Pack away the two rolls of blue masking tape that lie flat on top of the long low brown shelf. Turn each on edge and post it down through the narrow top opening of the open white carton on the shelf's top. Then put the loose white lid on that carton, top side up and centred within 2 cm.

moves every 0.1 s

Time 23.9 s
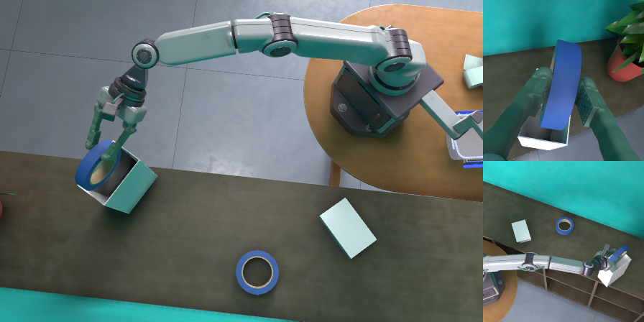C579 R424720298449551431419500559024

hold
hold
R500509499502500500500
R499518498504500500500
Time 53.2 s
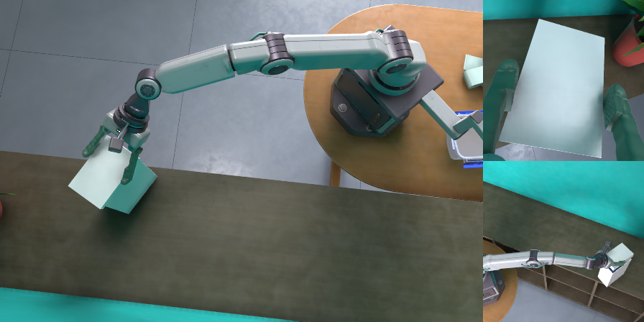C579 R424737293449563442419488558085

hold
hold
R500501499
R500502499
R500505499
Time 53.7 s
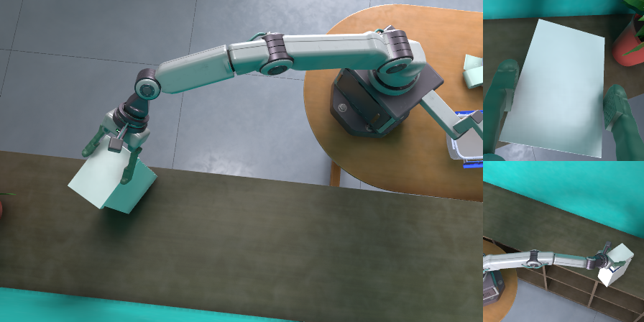C579 R423737293449563442419488558085

R499506499
R499506499
R500505499
R500505500
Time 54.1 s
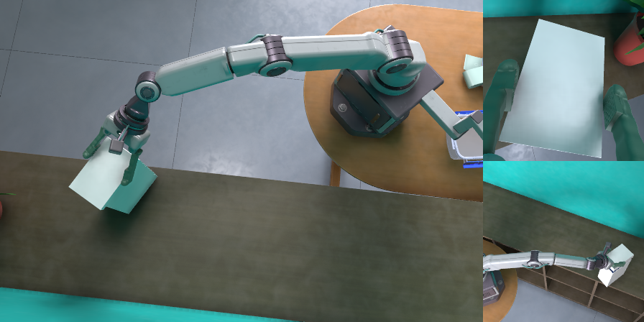C579 R423739293449563442419488558085

R499506500
R499506500
R499504502499500500500
R500502504
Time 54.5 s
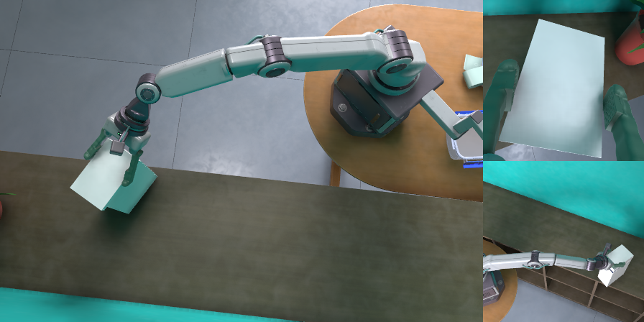C579 R423742293449563442419488558085

R499501505499500500500
R499501504498500500500
R499503503496500498500
R499504503495500498500
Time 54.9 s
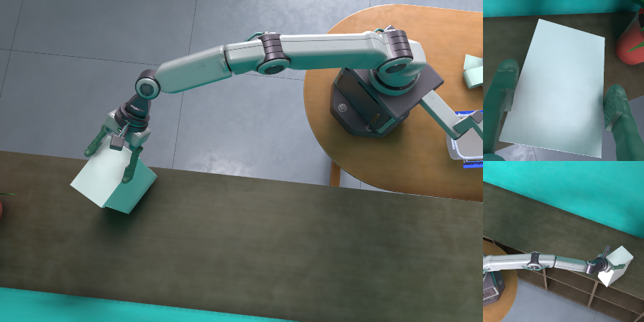C579 R423742294450562439419491558085

R499505502494500498500
R500505501493500497500
R500505501494500498500
R499505501
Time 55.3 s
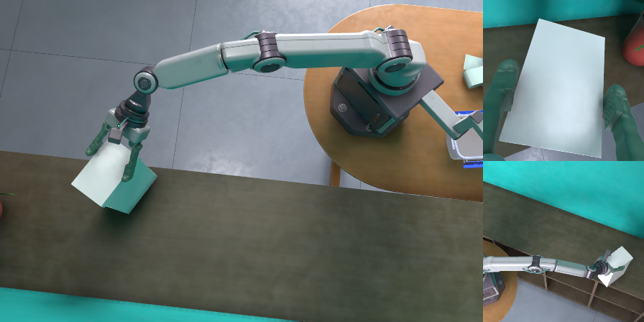C579 R422745295452557434419499559085

R500505500
R500505499
R500505499
R500505499
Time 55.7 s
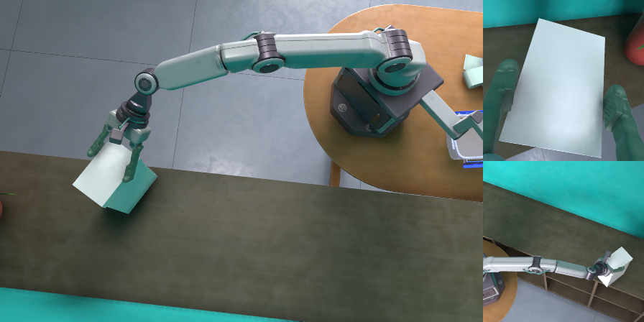C579 R422747295452557434419500559085

R500505499
R500505499
R500505499
R500505499
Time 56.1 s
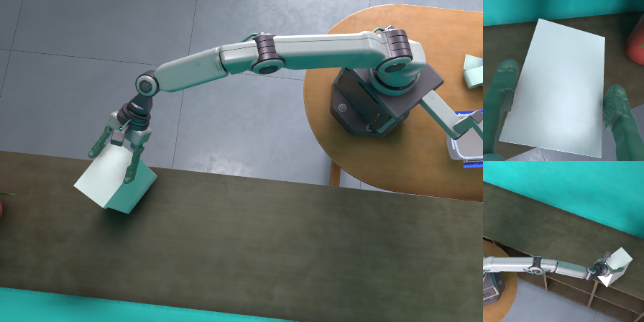C579 R422749295452557434419499559086

R500504500
R500500500
R500499500
hold
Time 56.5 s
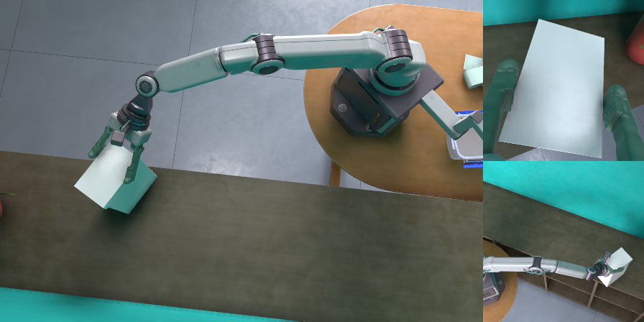C579 R422749295452557434419499559086

hold
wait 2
R500500500500500500514
hold
hold
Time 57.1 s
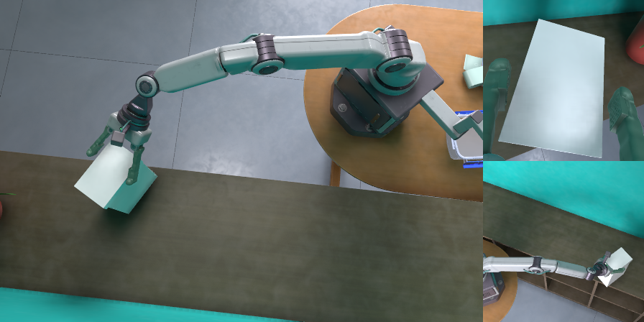C579 R422749295452557434419499559100

hold
hold
hold
R505487506
R510475512
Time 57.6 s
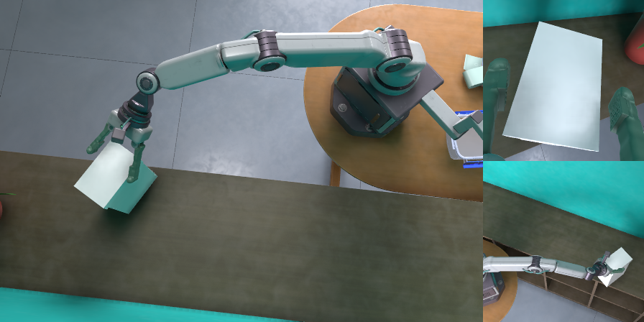C579 R424745296451557434419499559100

R518470516
R525472517
R528474518
R528477518
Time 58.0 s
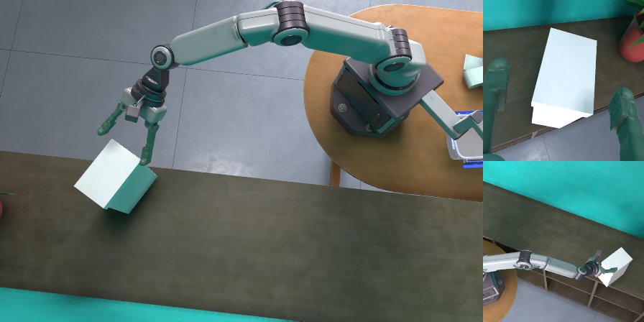C579 R434733304451557434419499559100

R523483514
R516489509
R509494505
hold
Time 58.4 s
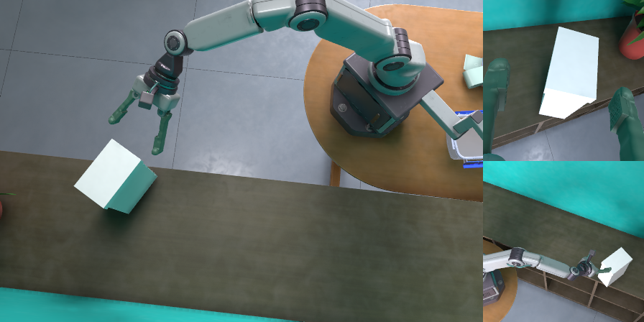C579 R440729307452557434419499559100

hold
hold
hold
hold
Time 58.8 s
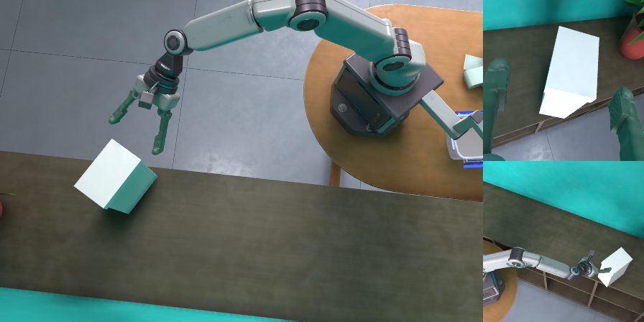C579 R440729307452557434419499559100

hold
hold
hold
hold
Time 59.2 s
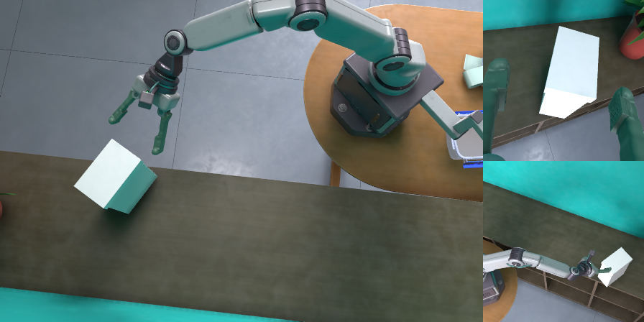C579 R440729307452557434419499559100

done
